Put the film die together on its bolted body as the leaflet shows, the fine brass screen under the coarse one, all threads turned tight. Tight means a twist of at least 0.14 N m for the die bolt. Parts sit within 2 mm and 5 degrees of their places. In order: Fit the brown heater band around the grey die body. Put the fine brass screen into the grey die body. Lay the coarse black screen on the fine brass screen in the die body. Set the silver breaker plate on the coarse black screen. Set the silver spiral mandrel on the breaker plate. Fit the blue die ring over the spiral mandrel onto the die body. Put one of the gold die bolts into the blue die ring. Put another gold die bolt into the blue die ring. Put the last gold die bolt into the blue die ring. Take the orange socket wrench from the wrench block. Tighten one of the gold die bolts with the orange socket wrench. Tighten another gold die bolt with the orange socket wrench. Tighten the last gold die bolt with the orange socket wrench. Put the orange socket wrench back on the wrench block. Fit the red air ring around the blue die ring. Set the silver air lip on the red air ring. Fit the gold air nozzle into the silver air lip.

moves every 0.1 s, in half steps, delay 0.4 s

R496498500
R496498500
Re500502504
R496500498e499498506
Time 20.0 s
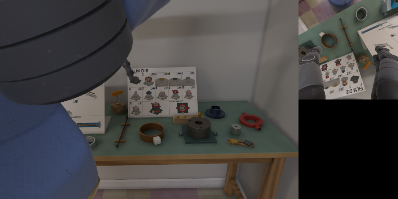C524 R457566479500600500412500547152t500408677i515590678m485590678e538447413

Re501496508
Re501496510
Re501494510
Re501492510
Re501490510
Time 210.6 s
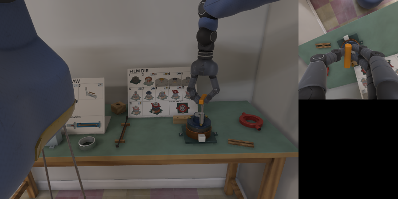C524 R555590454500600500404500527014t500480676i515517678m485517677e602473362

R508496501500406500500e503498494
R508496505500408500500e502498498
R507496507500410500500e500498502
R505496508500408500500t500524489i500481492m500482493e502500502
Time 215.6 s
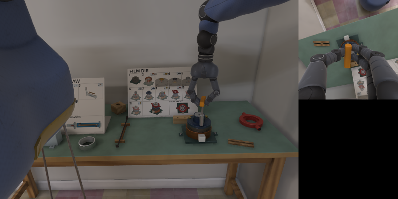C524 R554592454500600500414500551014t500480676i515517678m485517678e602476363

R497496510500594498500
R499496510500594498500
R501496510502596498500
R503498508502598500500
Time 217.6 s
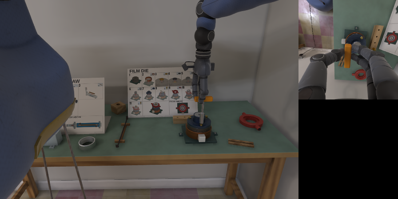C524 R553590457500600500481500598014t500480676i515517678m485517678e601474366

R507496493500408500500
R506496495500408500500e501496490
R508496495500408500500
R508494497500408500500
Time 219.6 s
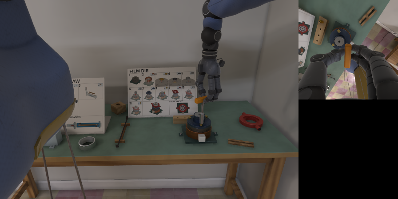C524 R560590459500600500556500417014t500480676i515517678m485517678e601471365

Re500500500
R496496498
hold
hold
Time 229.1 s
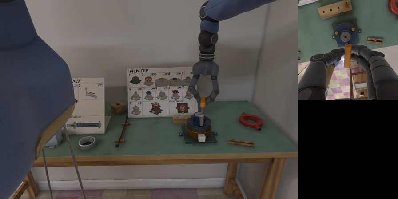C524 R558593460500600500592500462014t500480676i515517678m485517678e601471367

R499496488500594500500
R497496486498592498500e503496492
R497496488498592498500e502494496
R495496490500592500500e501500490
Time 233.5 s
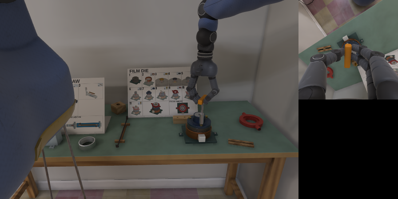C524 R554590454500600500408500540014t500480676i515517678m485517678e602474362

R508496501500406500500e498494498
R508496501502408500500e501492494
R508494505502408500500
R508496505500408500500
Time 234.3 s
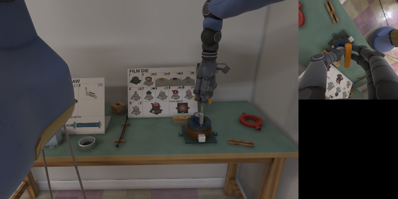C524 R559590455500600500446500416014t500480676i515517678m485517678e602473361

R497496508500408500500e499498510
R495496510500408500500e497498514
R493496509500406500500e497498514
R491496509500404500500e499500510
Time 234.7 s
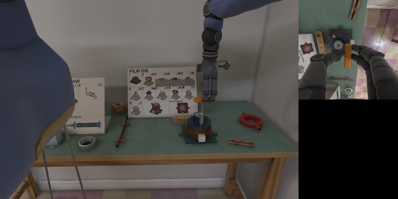C524 R560590457500600500513500401014t500480676i515517678m485517678e602472363

R489496507500404502500e499500508
R488498505500408502500e499498508
R492498501500440500500e499496506
R496496500500478500500
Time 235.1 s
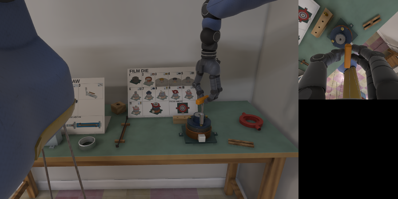C524 R559590459501600500575499434014t500480676i515517678m485517678e601472366

hold
hold
R496496498
R496500498
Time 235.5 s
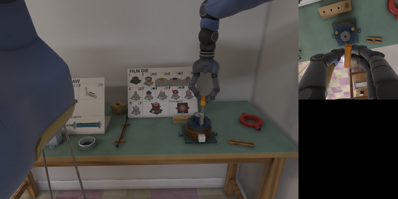C524 R558590460500600500596500474014t500480676i515517678m485517678e601471368

R496504500
R498506500
R498506498
R496502498
hold
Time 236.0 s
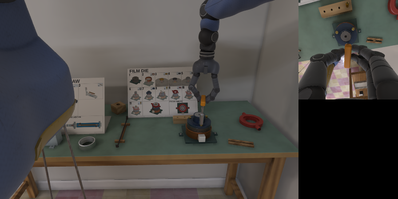C524 R558591460500600500596500473014t500480676i515517678m485517678e601471368

hold
R502496496500540500500
R507496493500580500500
R507496489500594500500e501502486
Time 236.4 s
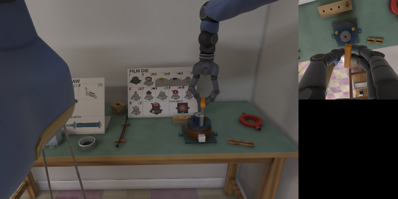C524 R558593460500600500596500473014t500480676i515517678m485517678e601471368

R503496488500594498500
R501496488500596498500
R499496486500596498500
R499496486500596500500
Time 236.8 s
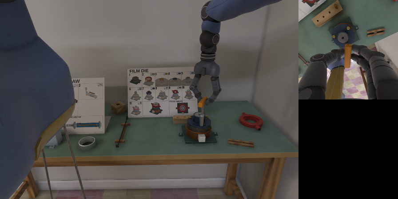C524 R559593459500600500574500432014t500480676i515517678m485517678e601472366

R497496486500594500500
R495496488500592500500
R491496489500592500500
R489496489500592500500
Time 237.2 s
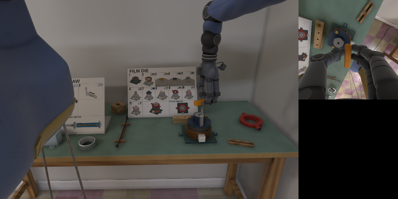C524 R560593457500600500510500401014t500480676i515517678m485517678e602474363

R489496489500590500500
R489496493500592500500
R486496495498592500500
R486496497498592500500
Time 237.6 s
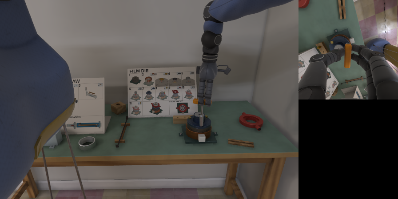C524 R559593454500600500443500418014t500480676i515517678m485517678e602475361

R486496497500590498500
R486496499500592498500
R486496501500592500500
R488496503500592500500
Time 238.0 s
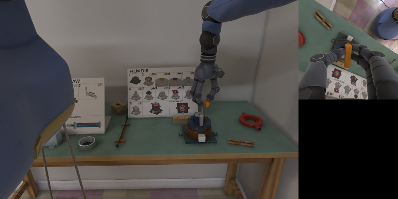C524 R557593454500600500404500473014t500480676i515517678m485517678e602477361

R488496505500592500500
R489494507500590500500
R491496507500590500500
R492496505500578500500
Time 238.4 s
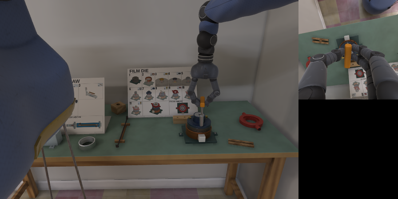C524 R555593454500600500409500542014t500480676i515517678m485517678e602478362

R494494505500562498500
R495496506500554498500
R497496506500552500500e501464512
R498494504500552500500
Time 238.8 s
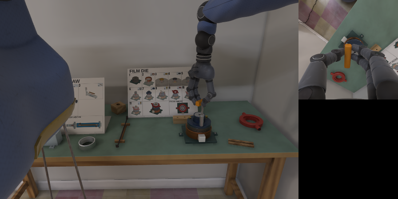C524 R553593456499600500453500588014t500480676i515517678m485517678e601480364

R500494504500560500500
R499494506500556500500
R500494504500552500500
R500494504500552498500
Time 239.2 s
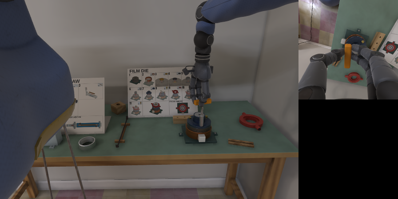C524 R553593457500600500483500599014t500481676i515517678m485517678e601479366

R500494504500552498500
R500494504500552500500e500498502
R500494504500550500500i500482492m500480491
R500494502500540500500
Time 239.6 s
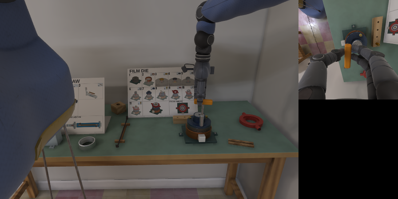C524 R553593459500600500531500595014t500480676i515516678m485517678e601477367

R498496498500498500500
hold
hold
hold
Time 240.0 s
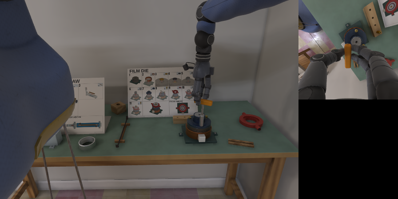C524 R554593460500600499562501579014t500480676i515516678m485518678e601477368

hold
R496494498
hold
R496490498
R496484498
R498482500
R498484500
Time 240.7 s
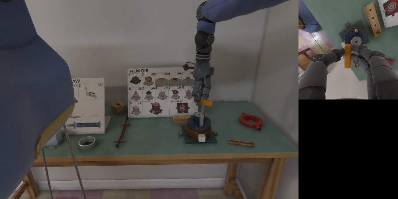C524 R554593459500600500556501583014t500480676i515516678m485517677e601477368

R496488498
R496490498500494498500
R497488494500460498500
R495484490500422500500e503490490
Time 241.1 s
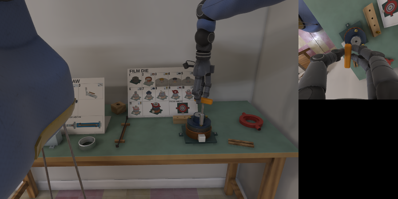C524 R554591460500600500556501583014t500480676i515516678m485517677e601476367

R499486484500408500500
R503486484500406500500
R507488485500408500500
R513488487500410500500
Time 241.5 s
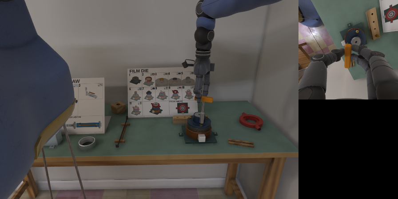C524 R553589459500600500528500596014t500480676i515516678m485517677e601475367

R517488487498412500500e503494484
R521488492498412500500e503492486
R522488496500412500500e503496484
R526490496500414500500e501502484
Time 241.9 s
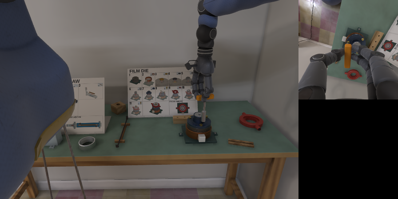C524 R556587456500600500460500592014t500480676i515516678m485517677e602475362

R528488500500414500500e499500488
R526490504500414500500e499496494
R525488512500412500500e500494502
R527488518500412500500
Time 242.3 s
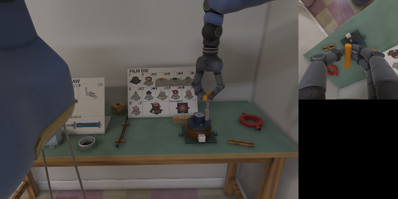C524 R561585455500600500412500547014t500480676i515516678m485517677e602474359

R522490522500412498500
R520494524500412498500
R516496525500412500500
R512496527500410500500e496494524
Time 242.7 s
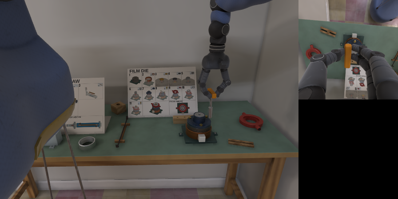C524 R568584457500600500401500483014t500480676i515516678m485517677e602472359

R507496531502408500500e496490526
R499494530502406500500e496492526
R498496526500408500500e496496528
R492496523500406500500e493494530
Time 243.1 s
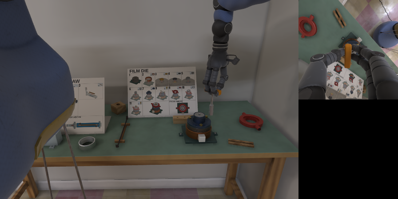C524 R572584463500600499427500431014t500480676i515516678m485517677e602472362

R490496523500404500500
R486494521502404500500
R484496517502404500500
R485496513500404500500
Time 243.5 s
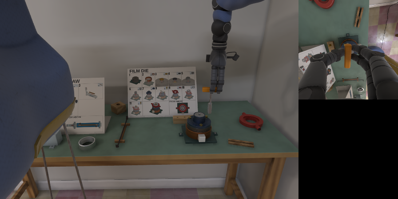C524 R572584470500600500499500400014t500480676i515516678m485517677e600470370

R485496509500404500500e494490520
R485496507500416500500
R490494503500452500500
R494496497500484500500
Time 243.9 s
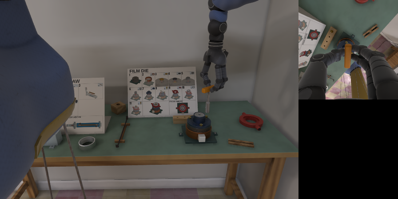C524 R570584474500600500566500425014t500480676i515516678m485517677e599469375

hold
hold
R498496500
R500498502
